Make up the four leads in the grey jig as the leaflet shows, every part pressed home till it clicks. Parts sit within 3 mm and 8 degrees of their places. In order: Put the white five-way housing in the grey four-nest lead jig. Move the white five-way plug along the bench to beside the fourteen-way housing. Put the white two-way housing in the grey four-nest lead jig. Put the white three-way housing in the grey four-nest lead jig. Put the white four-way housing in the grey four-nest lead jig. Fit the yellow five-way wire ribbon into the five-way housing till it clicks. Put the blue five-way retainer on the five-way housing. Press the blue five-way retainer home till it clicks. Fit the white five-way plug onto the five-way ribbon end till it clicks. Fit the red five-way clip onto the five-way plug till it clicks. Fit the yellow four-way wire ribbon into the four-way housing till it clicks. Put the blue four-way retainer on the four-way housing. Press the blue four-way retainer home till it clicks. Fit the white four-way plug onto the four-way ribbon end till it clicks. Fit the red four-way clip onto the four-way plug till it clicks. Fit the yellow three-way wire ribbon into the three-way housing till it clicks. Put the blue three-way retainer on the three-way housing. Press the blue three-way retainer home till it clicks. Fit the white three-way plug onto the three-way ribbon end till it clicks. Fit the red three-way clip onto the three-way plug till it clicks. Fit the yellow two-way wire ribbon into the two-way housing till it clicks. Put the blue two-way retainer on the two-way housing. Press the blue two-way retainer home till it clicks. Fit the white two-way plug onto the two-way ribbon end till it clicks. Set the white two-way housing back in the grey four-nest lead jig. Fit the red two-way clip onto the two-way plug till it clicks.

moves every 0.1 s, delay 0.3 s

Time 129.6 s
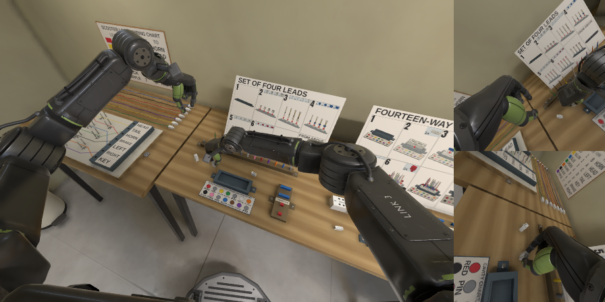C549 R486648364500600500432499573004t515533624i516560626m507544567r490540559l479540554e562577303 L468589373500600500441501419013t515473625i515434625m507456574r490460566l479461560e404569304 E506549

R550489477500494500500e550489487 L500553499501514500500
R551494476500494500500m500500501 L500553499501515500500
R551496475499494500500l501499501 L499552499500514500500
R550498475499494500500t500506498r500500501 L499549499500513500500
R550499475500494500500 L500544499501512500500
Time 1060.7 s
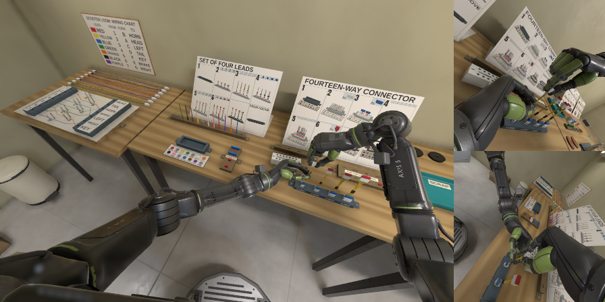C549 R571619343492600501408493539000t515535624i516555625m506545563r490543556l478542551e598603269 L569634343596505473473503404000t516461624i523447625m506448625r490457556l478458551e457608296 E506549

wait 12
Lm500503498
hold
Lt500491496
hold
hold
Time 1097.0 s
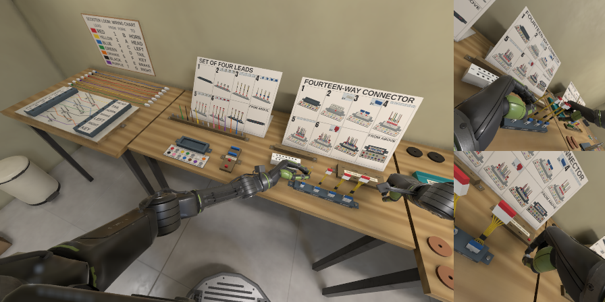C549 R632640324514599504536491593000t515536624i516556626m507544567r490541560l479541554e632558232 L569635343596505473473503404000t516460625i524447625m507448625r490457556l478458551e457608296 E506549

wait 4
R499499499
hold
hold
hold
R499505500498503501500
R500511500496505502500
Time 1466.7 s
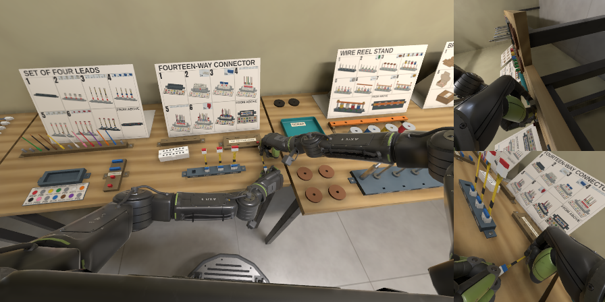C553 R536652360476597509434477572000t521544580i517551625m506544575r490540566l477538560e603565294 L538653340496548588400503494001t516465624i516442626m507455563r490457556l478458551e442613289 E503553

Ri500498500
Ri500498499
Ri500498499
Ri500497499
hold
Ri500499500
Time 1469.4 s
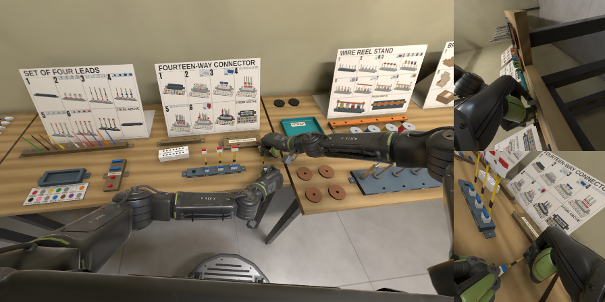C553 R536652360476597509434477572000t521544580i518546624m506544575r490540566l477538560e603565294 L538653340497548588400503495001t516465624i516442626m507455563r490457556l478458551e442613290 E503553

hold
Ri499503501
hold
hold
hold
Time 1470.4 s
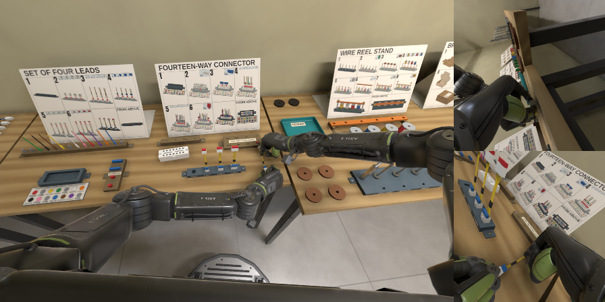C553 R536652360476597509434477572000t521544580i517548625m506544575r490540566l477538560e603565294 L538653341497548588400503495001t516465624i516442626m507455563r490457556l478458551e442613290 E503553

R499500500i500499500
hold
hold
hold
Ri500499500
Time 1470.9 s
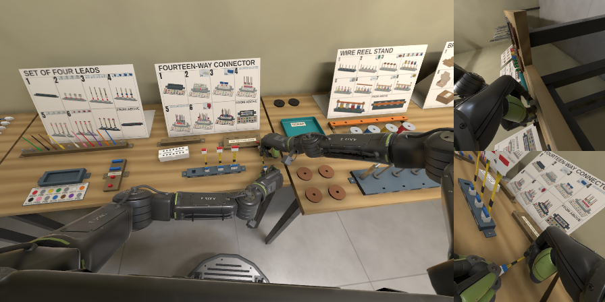C553 R536653360476597509434477572000t521544580i517548625m506544575r490540566l477538560e603566294 L538653340497548588400503495001t516465624i516442626m507455563r490457556l478458551e442613290 E503553

hold
hold
L498499503
hold
L497500504
L497500505
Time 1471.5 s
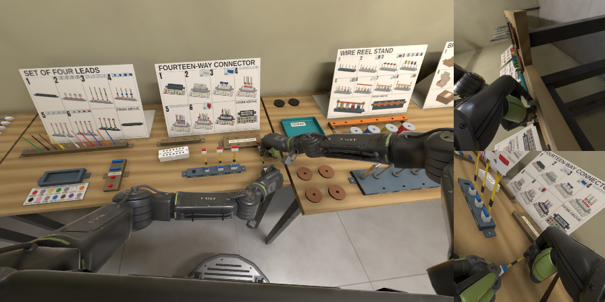C553 R536653360476597509434477572000t521544580i517547624m506544575r490540566l477538560e603566294 L538653341497548588400503495001t516465624i516442626m507455563r490457556l478458551e442613290 E503553

Ri500501500 L496500505
L496500506
hold
hold
hold
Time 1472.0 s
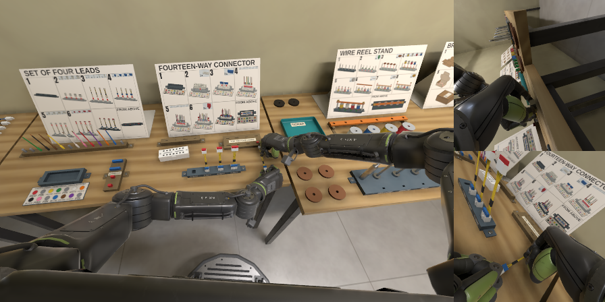C553 R536653361476597509434477572000t521544580i518546624m506544575r490540566l477538560e603566294 L538653341497548588400503495001t516464624i516442626m507455563r490457556l478458551e442613290 E503553

hold
hold
hold
Ri500502501
hold
hold
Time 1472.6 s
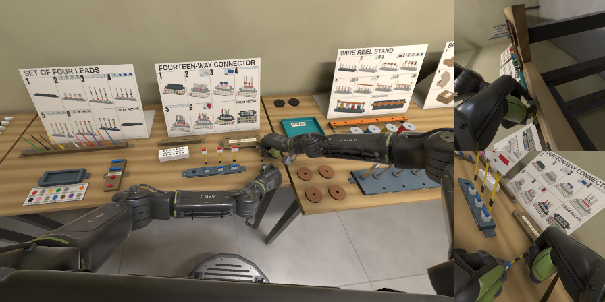C553 R536653360476597509434477572000t521544580i518545624m506544575r490540566l477538560e603566294 L537653342496548588400503494001t516465624i516442626m507455563r490457556l478458551e442613290 E503553

R500495498i499503501
R500492498
R499490498i499501500
R498489498
R498488500i500499500
R497490500
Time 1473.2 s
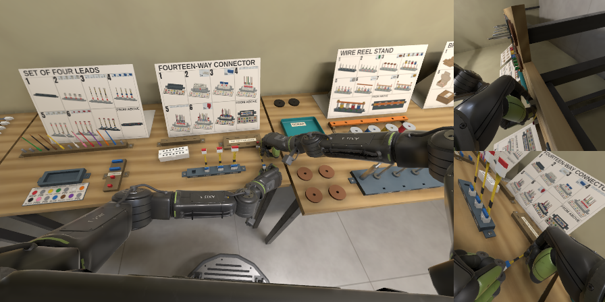C553 R536651360476597509434477572000t521544580i517549625m506544575r490540566l477538560e604563294 L537653342496548588400503494001t515465624i516442626m507455563r490457556l478458551e442613290 E503553

R497493500 L500499496t501490497
L501498492
L501498490
L500499491e501500501
L501499491
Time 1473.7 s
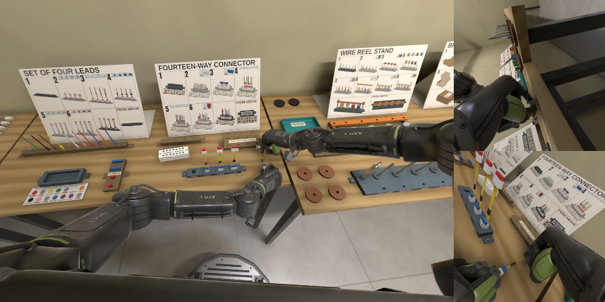C553 R536647360476597509434477572000t521544580i517548625m506544575r490540566l477538560e604560294 L538653341496548588400503494001t515465624i516442626m507455563r490457556l478458551e442613289 E503553

L501498491
L501498491
L501499492
L500499495
hold
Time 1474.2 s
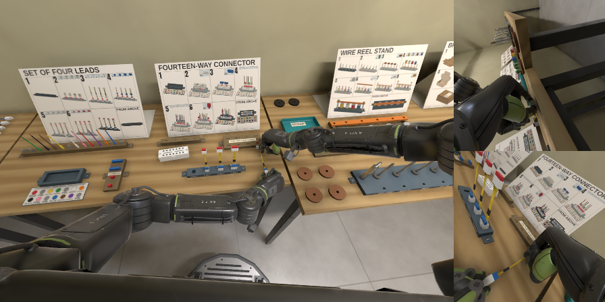C553 R536647360476597509434477572000t521544580i517548625m506544575r490540566l477538560e604560294 L538653337496548588400503494001t515465624i516442626m507455563r490457556l478458551e442614289 E503553

hold
L499499499
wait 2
R500501500
R501503502
R500504502
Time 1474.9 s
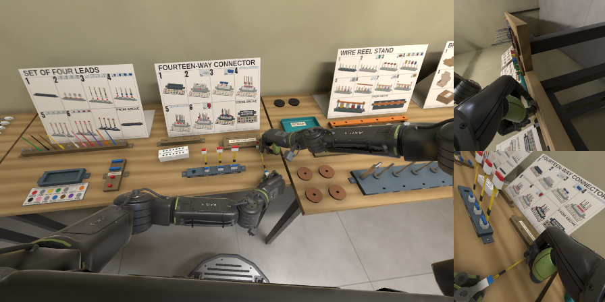C553 R536647360476597509434477572000t521544580i517548625m506544575r490540566l477538560e604560294 L539653335496548588400503494001t515465624i516442626m507455563r490457556l478458551e442614288 E503553

R499503501
R499502500
R499502500
R499502501
R499502501
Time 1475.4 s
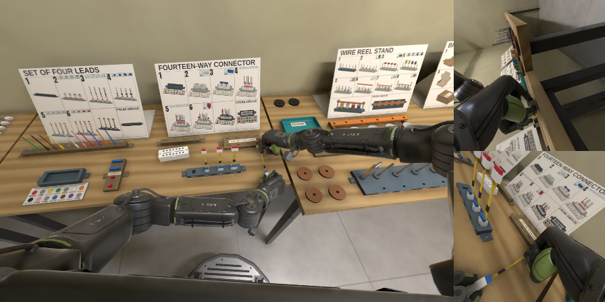C553 R536649361476597509434477572000t521544580i517548624m506544575r490540566l477538560e603562294 L539653335496548588400503494001t515465624i516442626m507455563r490457556l478458551e442614288 E503553

R499501501
R499501500
R499501500
R499501500
R499501500
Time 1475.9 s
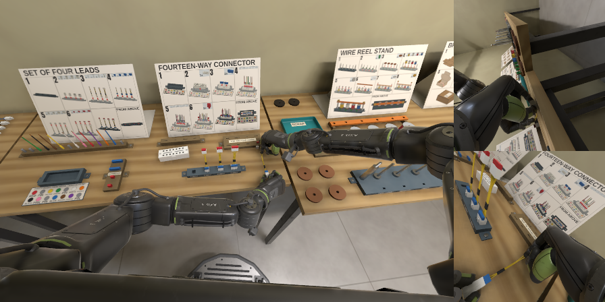C553 R536650362476597509434477572000t521544580i517548624m506544575r490540566l477538560e602563295 L539653335496548588400503494001t515465624i516442626m507455563r490457556l478458551e442614288 E503553

R499501500
hold
hold
hold
hold
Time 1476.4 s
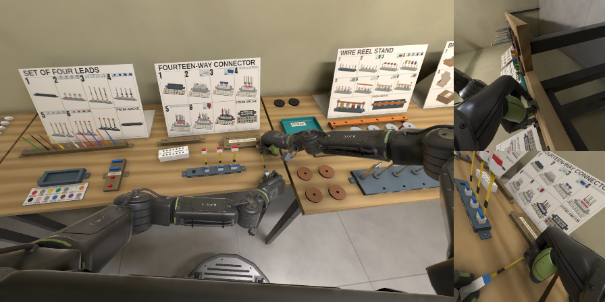C553 R536652362476597509434477572000t521544580i517548624m506544575r490540566l477538560e602565295 L539653335496548588400503494001t515465624i516442626m507455563r490457556l478458551e442614288 E503553

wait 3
R499500499
hold
hold
R499498500
R499495499
R499491499
R499489501
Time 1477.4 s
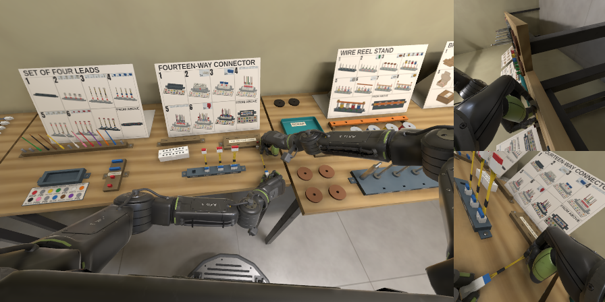C553 R536652362476597509434477572000t521544580i517548624m506544575r490540566l477538560e602565295 L539653335496548588400503494001t515465624i516442626m507455563r490457556l478458551e442614288 E503553

R498489504
R495493507
R494496511
R493498513
R493499513
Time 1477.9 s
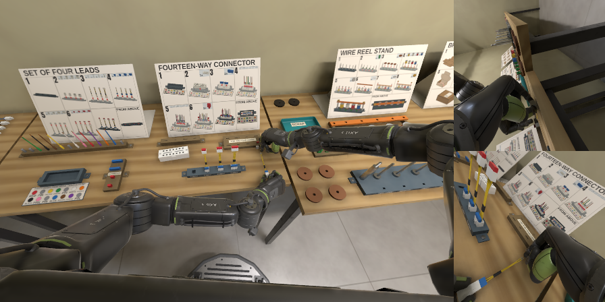C553 R536648363476597509434477572000t521544580i517548624m506544575r490540566l477538560e602562296 L539653335496548588400503494001t515465624i516442626m507455563r490457556l478458551e442614288 E503553

R495500510e491508505
R496500506e495509502
R498500502e497506501
Re498503501
hold
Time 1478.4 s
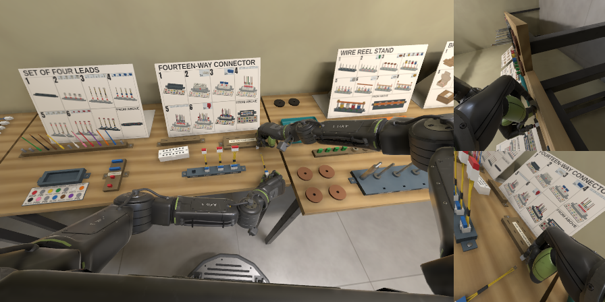C553 R533648370476597509434477572000t521544580i517548624m506544575r490540566l477538560e596563299 L539653335496548588400503494001t515465624i516442626m507455563r490457556l478458551e442615288 E503553

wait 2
R500500499
R500501500
R499501500
R498501499
R499501499
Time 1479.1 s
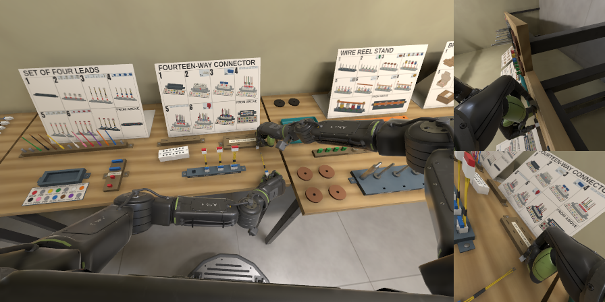C553 R533649371476597509434477572000t521544580i517548624m506544575r490540566l477538560e596565299 L539653335496548588400503494001t515465624i516442626m507455563r490457556l478458551e442614288 E503553

R499501499
hold
hold
R499499498
R499499497
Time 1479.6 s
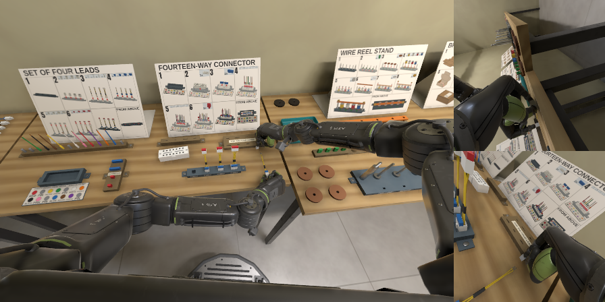C553 R533650371476597509434477572000t521544580i517548624m506544575r490540566l477538560e596566299 L539653335496548588400503494001t515465624i516442626m507455563r490457556l478458551e442614288 E503553

R500499497
R500498496
hold
R499498497
R499498497
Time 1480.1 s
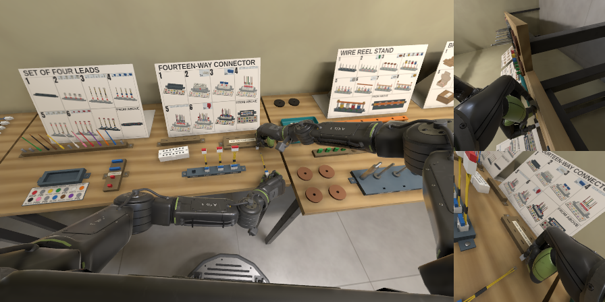C553 R533650370476597509434477572000t521544580i517548625m506544575r490540566l477538560e596566299 L539653335496548588400503494001t515465624i516442626m507455563r490457556l478458551e442614288 E503553

R499498497
R499499497
R500499496
R500498496
R499497497
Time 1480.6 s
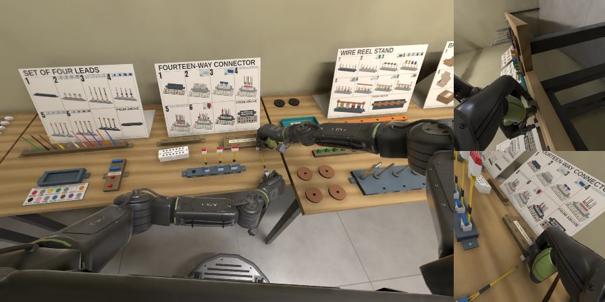C553 R533650369476597509434477572000t521544580i517548625m506544575r490540566l477538560e597565298 L539653335496548588400503494001t515465624i516442626m507455563r490457556l478458551e442614288 E503553

R499497498
R499497498
R499498498
hold
hold
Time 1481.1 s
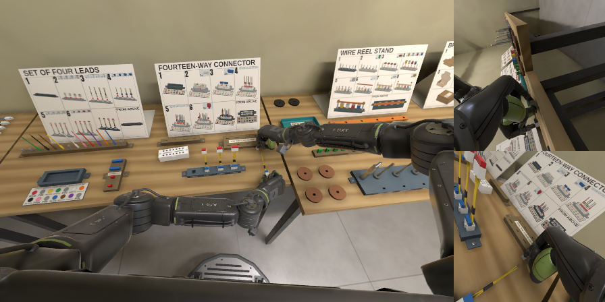C553 R533649368476597509434477572000t521544580i517548625m506544575r490540566l477538560e598564298 L539653335496548588400503494001t515465624i516442626m507455563r490457556l478458551e442614288 E503553

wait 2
R499499500
R499500501
R499500501
R499501500
R499501499
R499501499
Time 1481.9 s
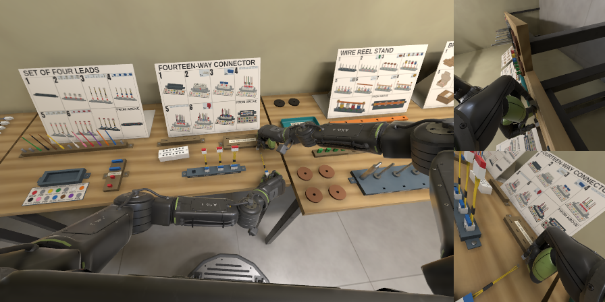C553 R533649368476597509434477572000t521544580i517548625m506544575r490540566l477538560e598564298 L539653335496548588400503494001t515465624i516442626m507455563r490457556l478458551e442614288 E503553

hold
hold
R499501498
R500501496
R500501495
R500501495
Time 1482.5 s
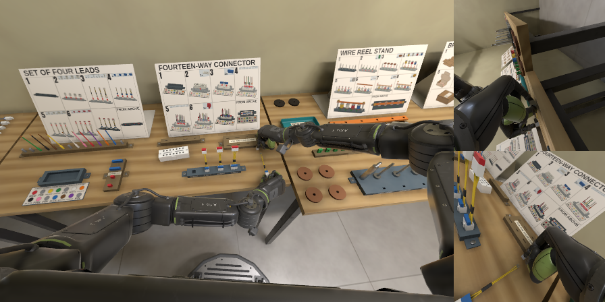C553 R533650369476597509434477572000t521544580i517547624m506544575r490540566l477538560e597565298 L539653335496548588400503494001t515465624i516442626m507455563r490457556l478458551e442614288 E503553

R499501495
R499501496
R500502496
R500501496
R500501496
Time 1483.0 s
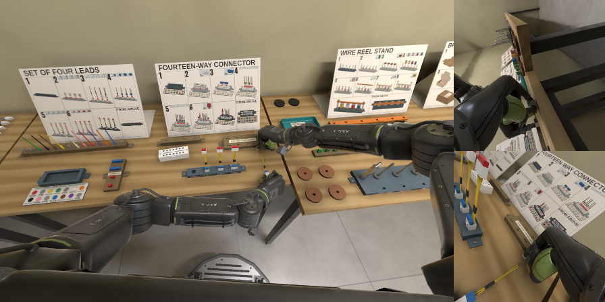C553 R533650367476597509434477572000t521544580i517548624m506544575r490540566l477538560e598565298 L539653335496548588400503494001t515465624i516442626m507455563r490457556l478458551e442614288 E503553

R500500497
R500499496
R499498496
R499498497i500501500
R499498497
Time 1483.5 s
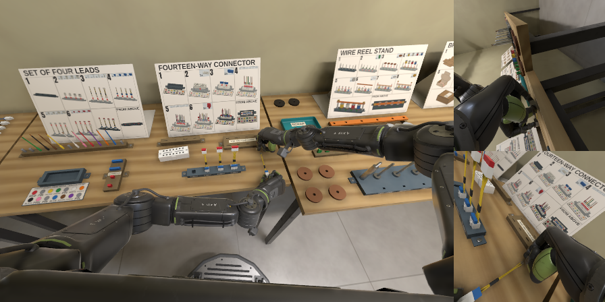C553 R533650366476597509434477572000t521544580i517547624m506544575r490540566l477538560e599565297 L539653335496548588400503494001t515465624i516442626m507455563r490457556l478458551e442614288 E503553

hold
hold
hold
hold
hold
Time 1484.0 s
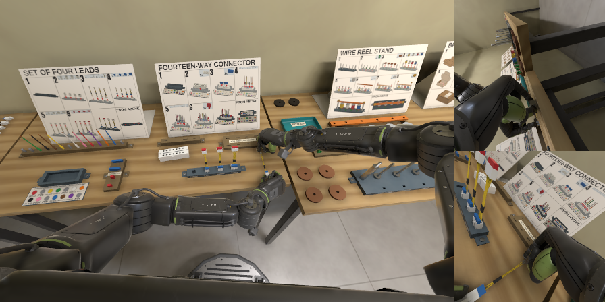C553 R533650364476597509434477572000t521544580i517548624m506544575r490540566l477538560e600564296 L539653335496548588400503494001t515465624i516442626m507455563r490457556l478458551e442614288 E503553

R499493500
R499488500501499499500
R499487500502495498500
R498491500503491496500
R498494501504488495500
R497496500504485494500
R497497499505484493500
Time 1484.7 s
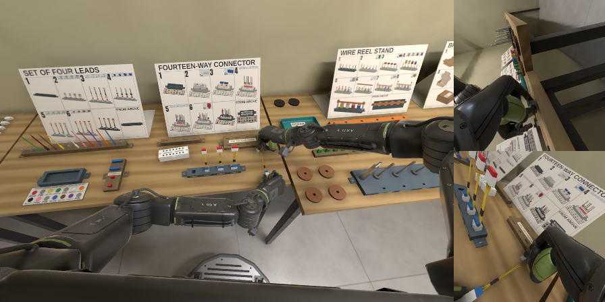C553 R533646365478597510430477568000t521544580i517548624m506544575r490540566l477538560e600561297 L539653335496548588400503494001t515465624i516442626m507455563r490457556l478458551e442614288 E503553

R498496499506484493500
R498496499505484493500
R498497500505484493500
R497497500505484493500
R497497499505484493500
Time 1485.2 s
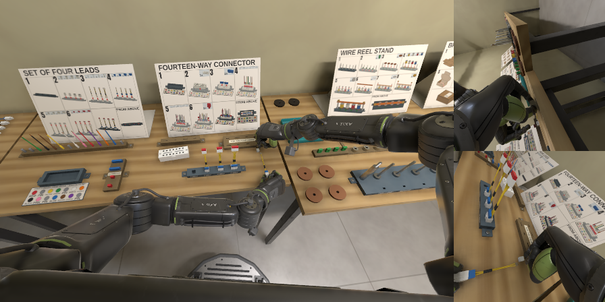C553 R533645365487598514412482543000t521544580i517548624m506544575r490540566l477538560e597560299 L539653335496548588400503494001t515465624i516442626m507455563r490457556l478458551e442614288 E503553

R498496499505485494500 Lt502490497i502511496
R498497499505485494500
R498497499505485493500
R498497499505485493500
R498498499504488495500 Lt502488496i502513495
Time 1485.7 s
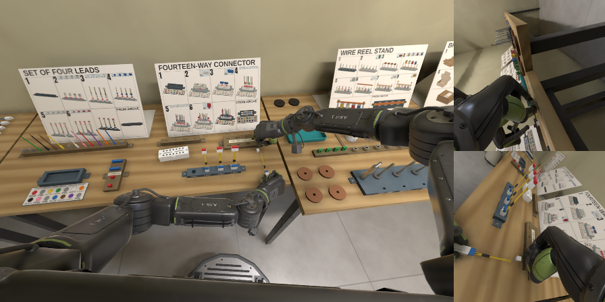C553 R533644365493598520402490516000t521544580i517548624m506544575r490540566l477538560e595560300 L539653335496548588400503494001t516465624i516442626m507455563r490457556l478458551e442614288 E503553

R498498499502491496500
R499498499501495498500
R499498499 Lt501487496i502514495
Lt501486496
Lt501486495
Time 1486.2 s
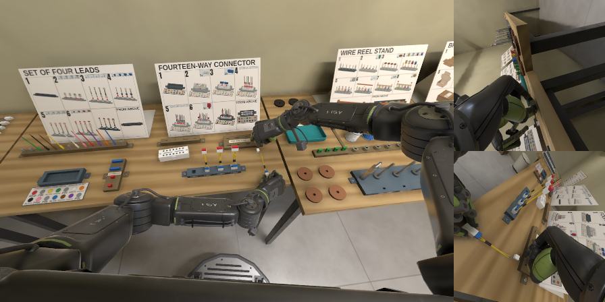C553 R532643366497596526400500491000t521544580i517548624m506544575r490540566l477538560e591559302 L539653335496548588400503494001t516465624i516443625m507455563r490457556l478458551e442614288 E503553

Ri500498499
Rt499501508i499506502
Rt498493528i498526505
Rt496470542i498546503l501500500
Rt495447533i499545498
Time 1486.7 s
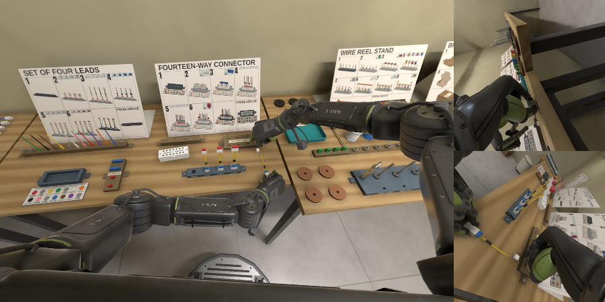C553 R532643366497596527400500490000t521544581i517547624m506544575r490540566l477538560e591559303 L539653335496548588400503494001t516465624i516443626m507455563r490457556l478458551e442614288 E503553

Rt496452514i500532495l501501500
Rt498473500
Rt499490498
hold
hold
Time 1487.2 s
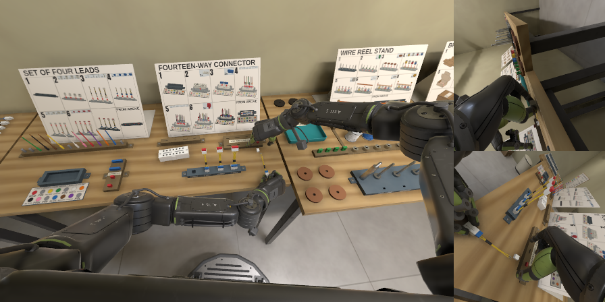C553 R532643366497596527400500490064t515494625i515602625m506544575r490540566l478539560e591559302 L539653335496548588400503494001t516465624i516443626m507455563r490457556l478458551e442614288 E503553

Rt500505501i500495501
Rt500511501i500488501
Rt500515501i500488501
Rt500513500i500492499
Rt500512500i500491499
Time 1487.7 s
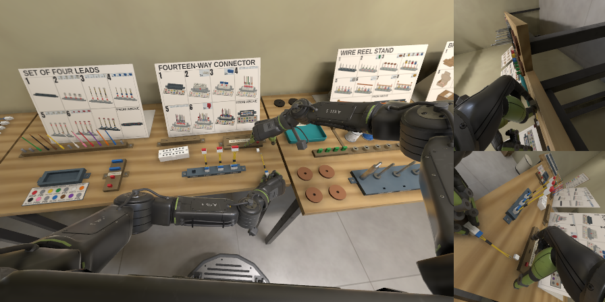C553 R532643366497596527400500490065t515491624i515600626m506544575r490540566l478539560e591559302 L539653335496548588400503494001t516465624i516443626m507455563r490457556l478458551e442614288 E503553

Rt500513500i500490500
Rt500513500i500488500
Rt500511500i500488500
Rt500509500i500488500
Rt500508500i500488500
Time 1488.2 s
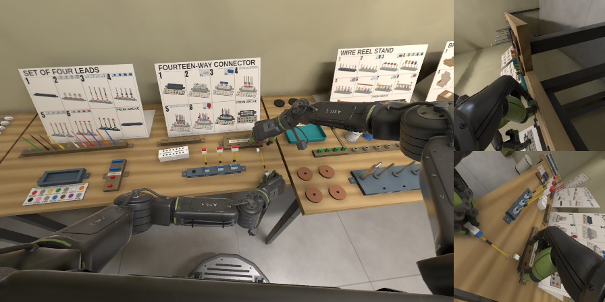C553 R532643366497596527400500490035t515513625i515582626m506544575r490540566l478539560e591559302 L539653335496548588400503494001t516465624i516443626m507455563r490457556l478458551e442614288 E503553

Rt501509500i500495500
Rt501503500i500495500
Rt500504500
Rt500504499i500493499m500500499r500500499l500500499
Rt500501500i500498500m500500499l501500500
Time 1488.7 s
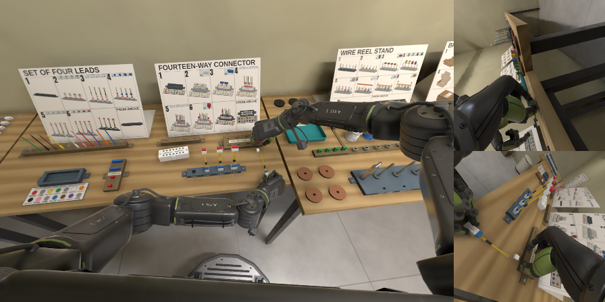C553 R532643366497596527400500490013t515527625i515567626m506544574r490540566l478539560e591559302 L539653335496548588400503494001t516465624i516443626m507455563r490457556l478458551e442614288 E503553

Rt500501500i500501500m500500501
Rt500499500m500500501
hold
hold
hold
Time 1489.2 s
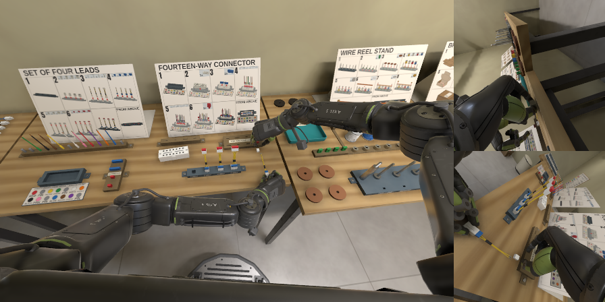C553 R532643366497596527400500490009t515530624i516563626m506544574r490540566l479539560e591559302 L539653335496548588400503494001t516465624i516443626m507455563r490457556l478458551e442614288 E503553

hold
Lt501487496
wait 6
R499499499
R499501499
R499502499 Lt501488496i502513495
R499503499
R499503499
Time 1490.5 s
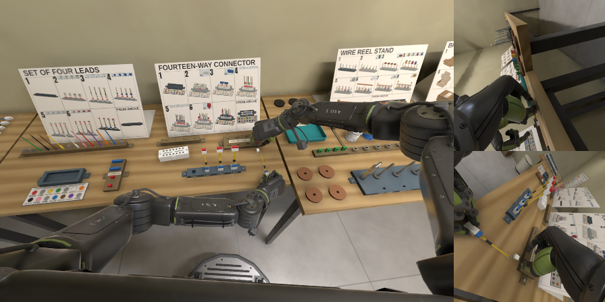C553 R532644366497596527400500490010t515529624i516564626m506544575r490540566l479539560e591559303 L539653335496548588400503494001t516465624i516443625m507455563r490457556l478458551e442614288 E503553

R499503499 Lt501487496i502514495
R499502499
R499503499 Lt501486496
R499503499
R499503499
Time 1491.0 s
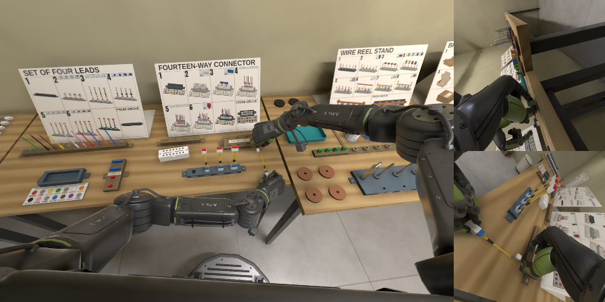C553 R532646366497596527400500490010t515529624i516564626m506544575r490540566l479539560e590561303 L539653335496548588400503494001t516465624i516443625m507455563r490457556l478458551e442614288 E503553

R499503499 Lt501488496i502513495
R499503499 Lt501489496i502512495
R499502499 Lt501490497i502512496
R500502498 Li502511496
R500503498 Lt501486495i502514495
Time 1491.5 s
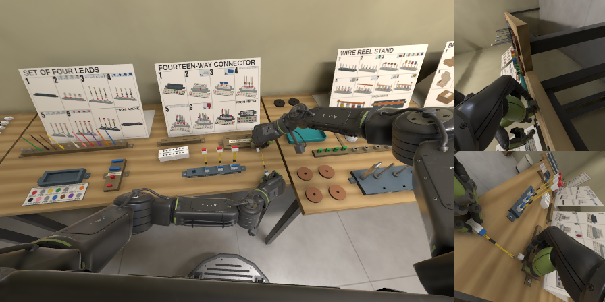C553 R532648366497596527400500490010t515529624i516564626m506544575r490540566l479539560e590562303 L539653335496548588400503494001t516465624i516443625m507455563r490457556l478458551e442614288 E503553

hold
hold
hold
hold
hold
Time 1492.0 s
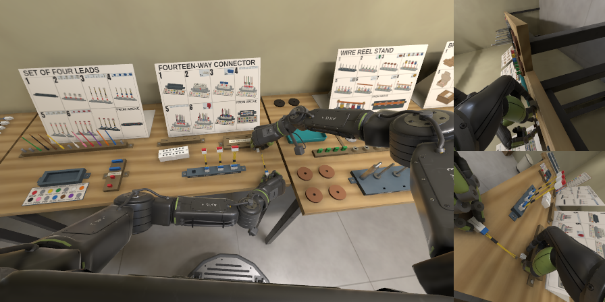C553 R532650366497596527400500490010t515529624i516564626m506544575r490540566l479539560e590564303 L539653335496548588400503494001t515465624i516443625m507455563r490457556l478458551e442614288 E503553

R499501499
R499502500500499500500
R499503499500498500500
R499502499
R499502499500498499500
R500502499
R499502499
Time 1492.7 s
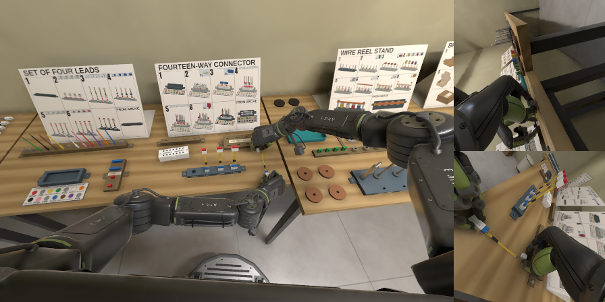C553 R532651366497596526401500489010t515529624i516564626m506544575r490540566l479539560e589565303 L539653335496548588400503494001t515465624i516443625m507455563r490457556l478458551e442614288 E503553

R499500499
hold
hold
hold
R500499499500500505500t500505500i500495500
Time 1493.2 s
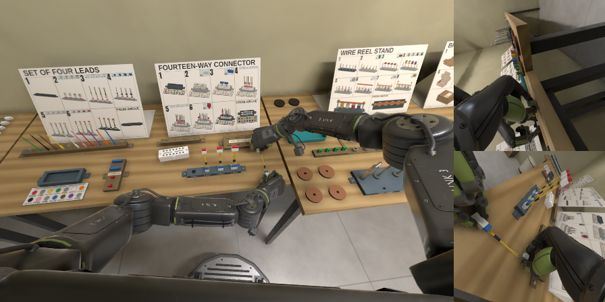C553 R533652366497596526401500487010t515529624i516564625m506544575r490540566l479539560e588566303 L539653335496548588400503494001t515465624i516443625m507455563r490457556l478458551e442614288 E503553

R501499499500500508500
R502499499499500506500i500495500
R500499499t500501500
R498499499500500500500t501506499i501493498m500500498l500500499
Rt501512497i502488496m500500497r500500497l500500497
Rt501507498i501493498m500500497 Lt502486495
